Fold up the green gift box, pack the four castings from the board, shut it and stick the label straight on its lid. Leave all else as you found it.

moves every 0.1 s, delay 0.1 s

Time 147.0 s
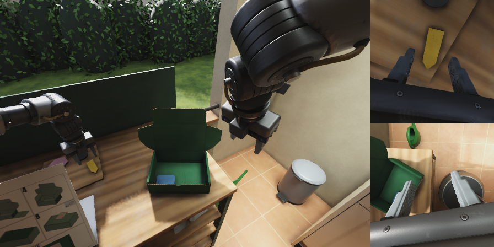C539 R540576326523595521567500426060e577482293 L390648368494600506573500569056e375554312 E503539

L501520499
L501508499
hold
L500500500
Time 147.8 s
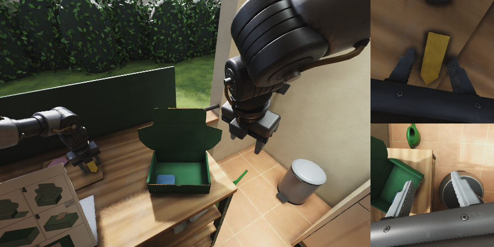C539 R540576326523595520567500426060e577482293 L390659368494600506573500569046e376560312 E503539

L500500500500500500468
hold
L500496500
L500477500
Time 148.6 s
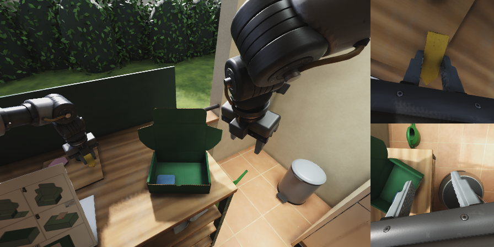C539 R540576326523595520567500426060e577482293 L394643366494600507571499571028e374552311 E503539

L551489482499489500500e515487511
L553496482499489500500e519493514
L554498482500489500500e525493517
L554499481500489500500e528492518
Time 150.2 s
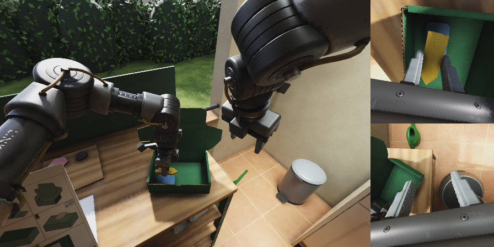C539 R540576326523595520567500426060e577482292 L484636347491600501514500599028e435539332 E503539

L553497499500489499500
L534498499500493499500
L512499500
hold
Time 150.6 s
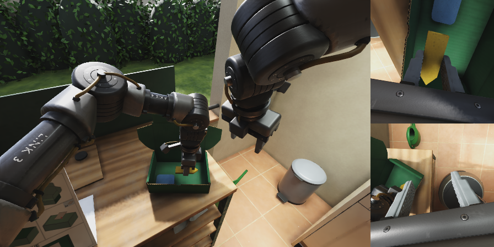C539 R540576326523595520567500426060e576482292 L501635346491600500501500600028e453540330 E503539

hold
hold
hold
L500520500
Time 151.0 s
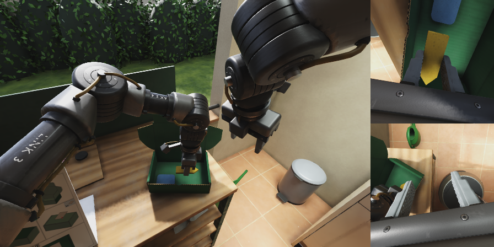C539 R540575326523595520567500426060e577482292 L501635346492600500502500600028e454541330 E503539

L500541500
L499553499
L499548500
L500535500
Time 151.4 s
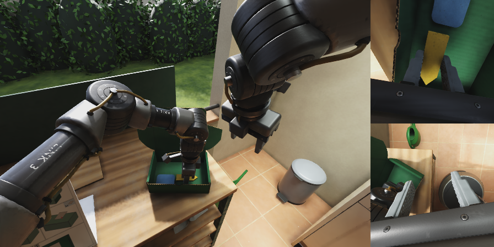C539 R540576326523595520567500426060e577482292 L501652346491600499501501600028e456551331 E503539

L501520500501500500514e506513499
L500508499501500500511e504503500
L500502499
hold
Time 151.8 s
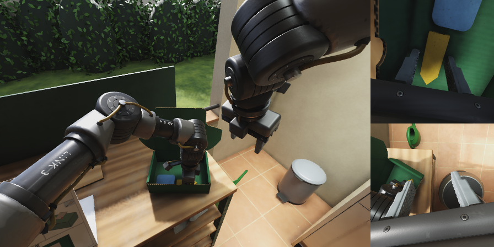C539 R540576326523595521567500426060e577482292 L501660346491600500502500600042e457558330 E503539

L499496501
L500477501
L500456500
L497445499
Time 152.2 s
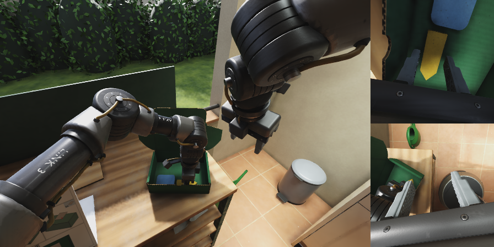C539 R540576326523595520567500426060e577482292 L501654346492600500502500600039e457556330 E503539

L491447499500501501500
L477462500500506501500e478466500
L462480501500513501500e467475501
L450495501500516502500
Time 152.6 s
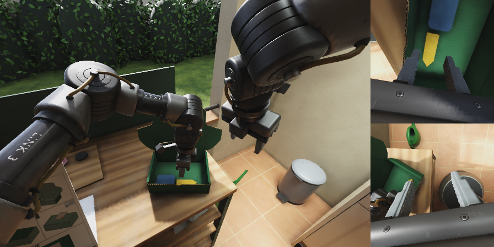C539 R540576326523595520567500426060e576482293 L494635347491600502508499600039e450540331 E503539

L445502502501517502500
L444505502502517502500
L444506501502517502500
L445506501501517502500
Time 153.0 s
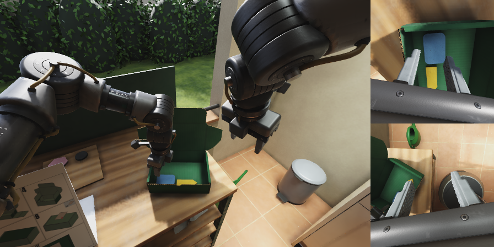C539 R540576326523595520567500426060e577482292 L472636347489599506532497595039e431536331 E503539

L446505502501517502500e453495491
L444504505501517502500e452494488
L446502509501517502500e452502487
L446500514502517502500e449507484
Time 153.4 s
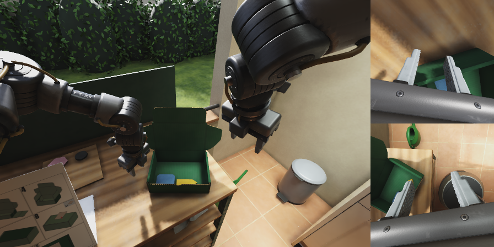C539 R540575326523595520567500426060e577482292 L449637349489599511554497584039e411534328 E503539

L447498517502517502500e450507481
L447497519502517502500e453509479
L447496520501517502500
L448496519501517502500
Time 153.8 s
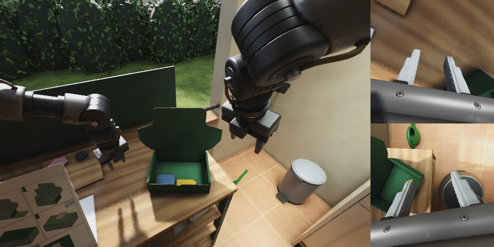C539 R540576326523595520567500426060e577482292 L427637356490598516573497568039e391538320 E503539

L448496520502517502540e463509476
L449497521502517502540
L449497522502517502540
L451496524502518502534
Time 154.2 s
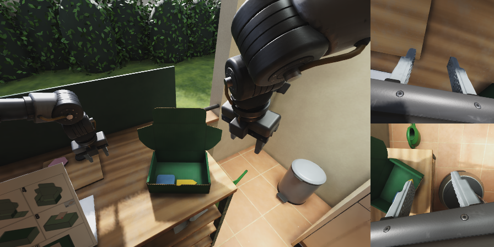C539 R540576326523595521567500426060e577482292 L405636365492598520588497548059e376541311 E503539

L451496524502518502500e483506485
L451496525502517502500e487509489
L450496524502517501500e492506493
L451496524502517502500
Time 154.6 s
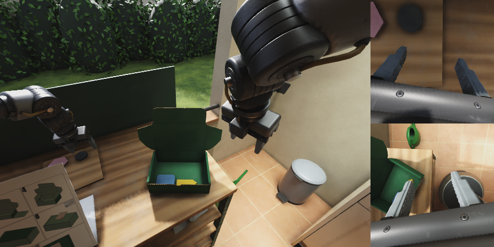C539 R540576326523595521567500426060e577482292 L384634375495597524597499525079e369543306 E503539

L454496523502516502500
L471497515502511501500
hold
hold
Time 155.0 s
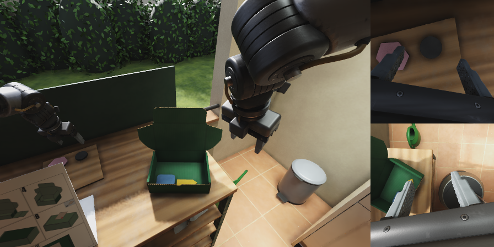C539 R540576326523595520567500426060e577482292 L369633383499597526600499506086e370544306 E503539

hold
hold
L500500500
hold
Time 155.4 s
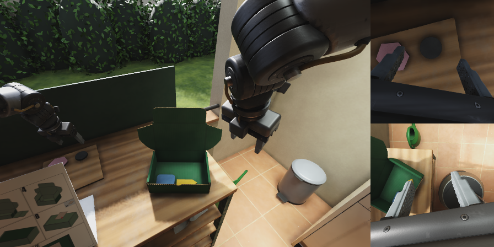C539 R540576326523595520567500426060e577482292 L369633383499596527600500506086e369544306 E503539

hold
hold
L501521501500500501496
L501543502
L501555502
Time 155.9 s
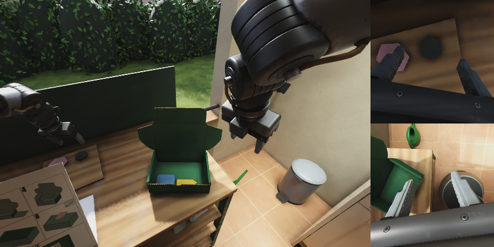C539 R540576326523595521567500426060e577482293 L369635383498596527600500506086e369546307 E503539

L500552502500500499506
L500537500
L500521499
L501507499
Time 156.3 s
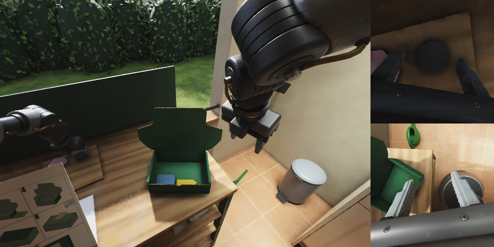C539 R540576326523595520567500426060e577482292 L370656383499597526600500506082e374558310 E503539

L501502499
hold
L500500500500500501460
L500500500500500500460
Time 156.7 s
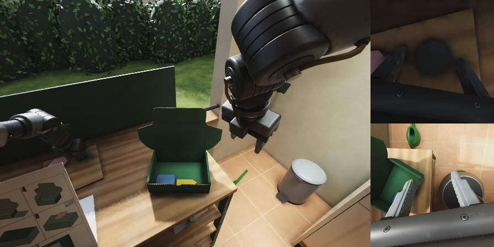C539 R540576326523595521567500426060e577482292 L369658383499596526600500506082e374560310 E503539

L500500500500500500460
hold
L500500500500500500460
L500500500500500500460
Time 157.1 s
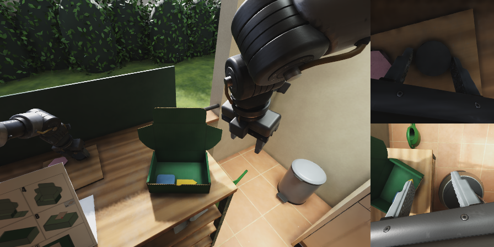C539 R540576326523595520567500426060e577482292 L369658383498596526600500506055e374560310 E503539

L500496500500500500490
L501476500500500500490
L504456498500500500490
L518454490e487465488
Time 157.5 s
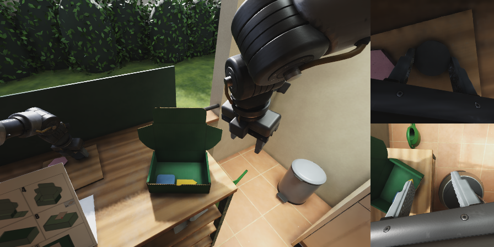C539 R540576326523595520567500426060e577482292 L370654383498596526600500506054e373558310 E503539

L534466481
L546480476500501500500
L550491474
L552497473499501500500
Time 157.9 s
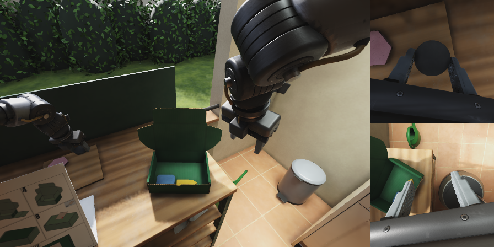C539 R540576326523595521567500426060e577482293 L381640377498596527600500506054e368547305 E503539

L553497473499501499500
L555497474
L556497476500502500500e515495514
L556499482e524493521
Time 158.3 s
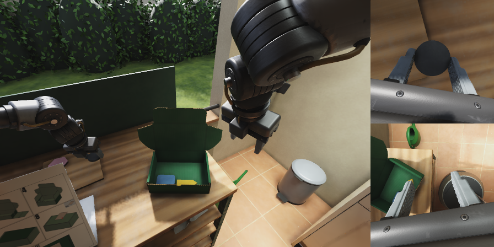C539 R540576326523595520567500426060e577482292 L403639366499596527600500504054e368545305 E503539

L558499487
L558500491499501499500
L559500493
L559500494500501500500
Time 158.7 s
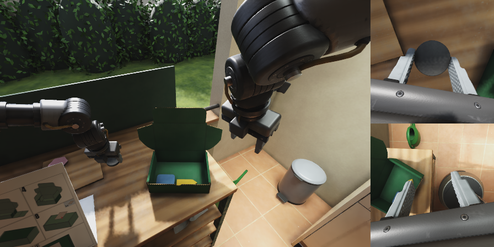C539 R540576326523595520567500426060e577482292 L426638360499596527600500503054e380543315 E503539

L559499496500502500500e548496526
L559497500
L558496505500501500500
L558496509500501500500
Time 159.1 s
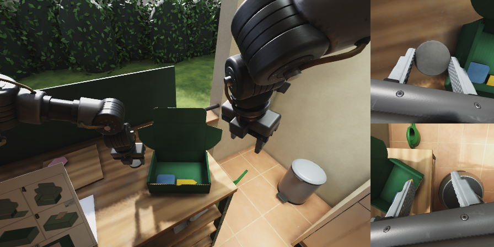C539 R540576326523595520567500426060e577482292 L451638358500596526600500501054e399542325 E503539

L558495511
L556495512500501500500
L553495512
L535496508501501500500
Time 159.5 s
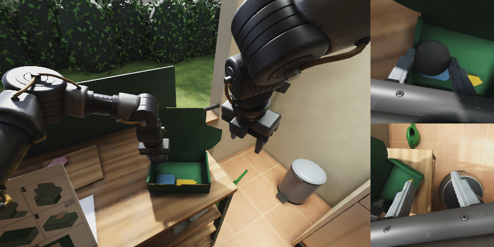C539 R540576326523595520567500426060e577482292 L475636362500597526600500500054e422543331 E503539

hold
L500499500
L498500500500500499500
L499500500
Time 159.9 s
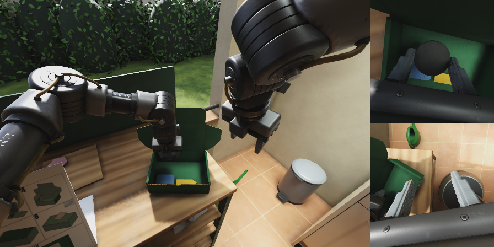C539 R540576326523595520567500426060e576482292 L483635364500596527600500499054e430543332 E503539

L500511500
L501530500e505519502
L500546500e506529502
L499551500
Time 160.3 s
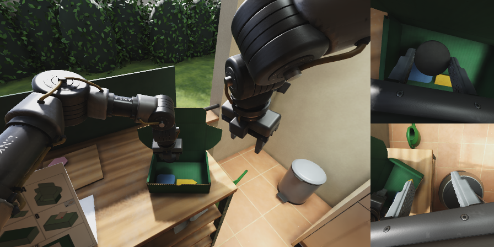C539 R540576326523595520567500426060e577482292 L484641365500597526600500499054e431547333 E503539

L499543500
L500526500
L500513499500500500514
L500504499500500500511
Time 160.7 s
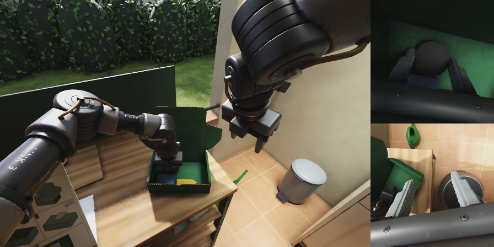C539 R540575326523595520567500426060e577482292 L484657364501597526600500499054e433558333 E503539

hold
hold
L500488500
L500467500
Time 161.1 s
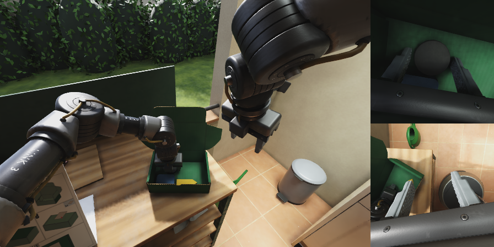C539 R540575326523595520567500426060e577482292 L483659364500597526600500499065e433559333 E503539

L499450500
L496445498
L485455496e481464496
L467472493499501500500
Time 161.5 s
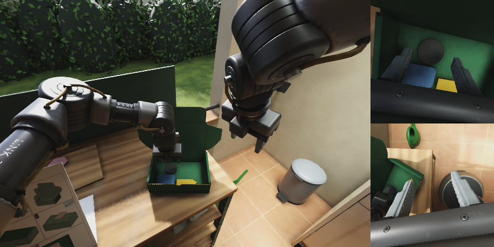C539 R540575326523595520567500426060e577482292 L483642364501596526600500499065e430547333 E503539

L453491489499502501500
L447503488499502500500
L446507489498502500500
L447507491
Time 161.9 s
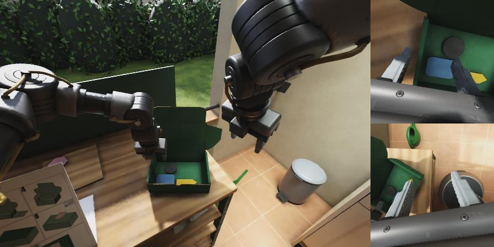C539 R540575326523595520567500426060e577482292 L466635360501597526600500496065e412541330 E503539

L446505494499502501500e453500482
L446502498499502500500
L446499504499502500500
L445498506
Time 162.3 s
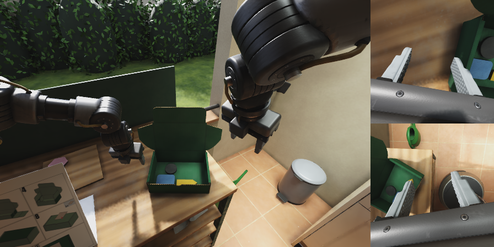C539 R540576326523595521567500426060e577482292 L444637358501597524600500494065e392542322 E503539

L445497508499501500500
L446496508499502500500
L445496508499502501536e471497476
L446497507499501501500e476496478
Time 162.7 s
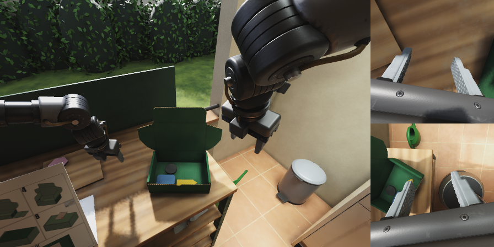C539 R540576326523595520567500426060e577482292 L421636361502597523600500491065e376543312 E503539

L446497506499501500500
L445498505499502500500
L445497505
L445498504499501501500
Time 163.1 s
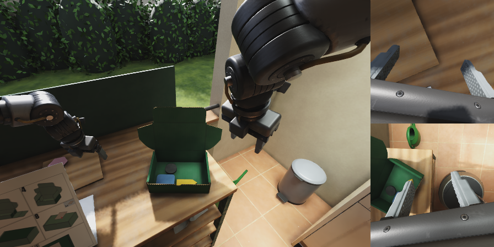C539 R540576326523595520567500426060e577482292 L398635364503598521599500489101e366542302 E503539

L446498504499502501500
L446497505499502500500
L446497505
L445498505499501501500
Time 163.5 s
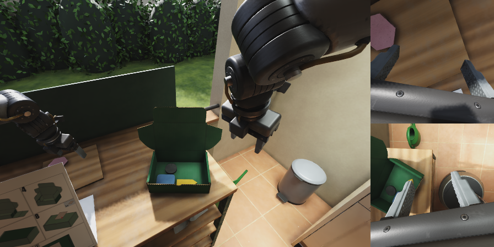C539 R540575326523595520567500426060e577482292 L376634366503598520599500486101e361543297 E503539

L445498505499502501500e501508503
L446497505e503510506
L458498503500501500500
L478499502
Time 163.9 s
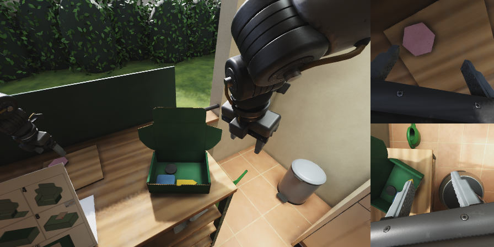C539 R540576326523595521567500426060e577482293 L353634368503598518599500484101e361547297 E503539

L495499501500500501500
hold
hold
hold
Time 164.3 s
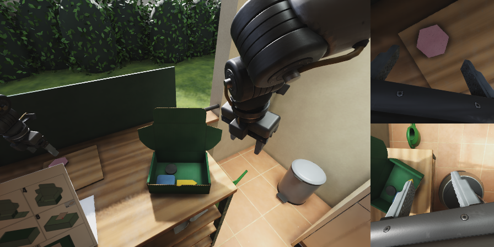C539 R540576326523595520567500426060e577482293 L347634369503598518599500484101e362548299 E503539

hold
R503501507499492499535 L500522501500500500496
R506502514498485499500 L501543502
R508502518498481499500 L501554501
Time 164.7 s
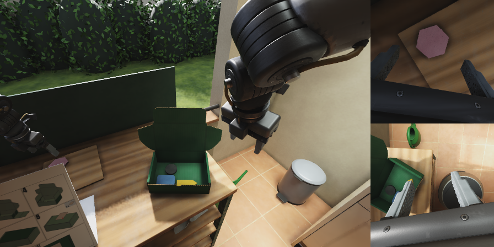C539 R541577327523595521570499429061e577483293 L347637369503598518599500484101e363549300 E503539

R508502519498481499500 L501551502
R508502517499481498500 L501537501
R508501516499481498500 L500521499500500500460
R508501515498481499500e511505499 L500507499500500500460
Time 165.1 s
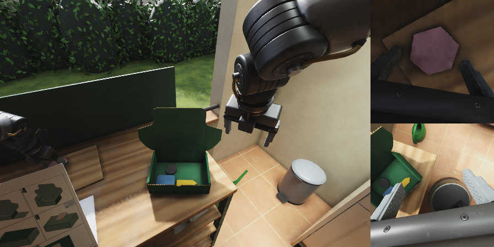C539 R544578334518595524587496450095e582485294 L348657369503598518599500484097e366562303 E503539

R508502516498481499500 L500498499501500500460
R508502517499481499500 L501478500500500500460
R507502518499480498500 L504458500500500500490
R508502517498480498500 L517455498500500500490
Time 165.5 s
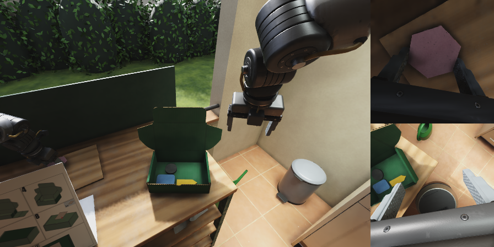C539 R547577341513596526597493476095e587486294 L348655369503598518599500484072e366560303 E503539

R509501516498481499500 L533465495500499500490
R508501515499481499500 L546480494
R508502516499481499500e506504501 L552491494500499500500e496490495
R508503517498481498500 L555497493500498500500e501493500
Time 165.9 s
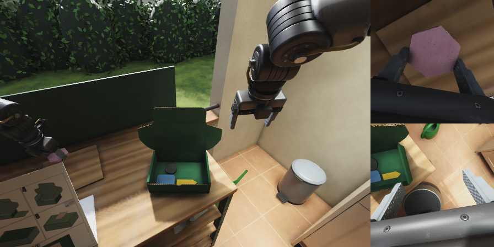C539 R550578348508596526599490505095e591489296 L359640368503598518599500485072e361551297 E503539

R507502517498481499500 L555498493
R507502516498481499500e511513508 L555497493500499499500
R508502516499481499500e511514509 L555497493500499499500
R508503515499481499500e507510507 L555497493
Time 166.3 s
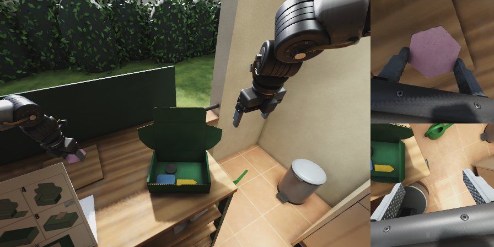C539 R553579355503597524594489532095e594492297 L382639365502598519599500487072e362549298 E503539

R506503515499481498500e502507505 L555498493499499500500
R504504514498481498500e503512508 L555498493499498500500
R502506513498481499500e503514509 L554499494
R502507513498481499500 L555499494500499499500
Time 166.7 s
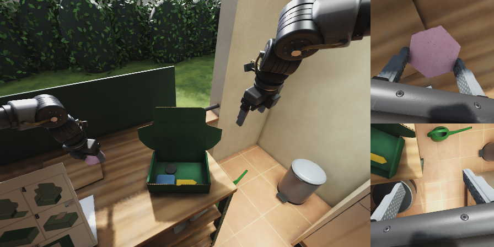C539 R556581361499597522581488557095e596496300 L405638362501598518599501489072e368548305 E503539

R501508512499481498500 L555499493500498500500
R499510510499481498500e497511510 L554499493
R496511509498481499500e498514512 L555499493500499500500
R495512508498481499500e495512511 L555499494500499499500
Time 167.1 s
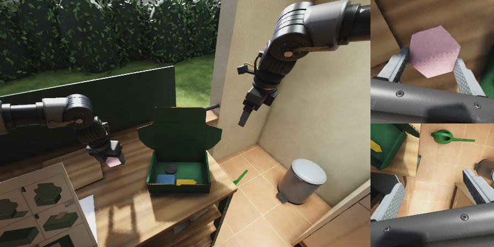C539 R556584366495598519562488577095e595501304 L427638359501598518600501492072e380548315 E503539

R494513508498481499500 L555500495
R493515507498481498500 L555500497500499500500
R492515506499481498500e491514511 L555498500500498500500
R492515505499481499500e492515511 L555497503
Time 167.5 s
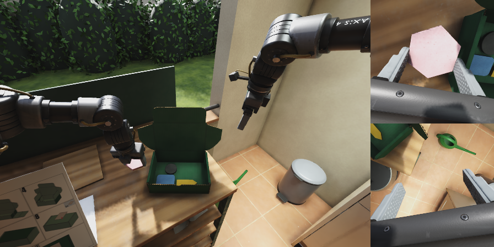C539 R553590370493599514538490592095e592505308 L450638357501598518600500493072e397549325 E503539

R493515506498481499500e489512510 L555496504500499500500
R493515506498481499500e486510510 L555496505500499500500e555490513
R492514505498482498500e488514511 L555496505500498500500e558486508
R495509503499489499500 L554496505e555490505
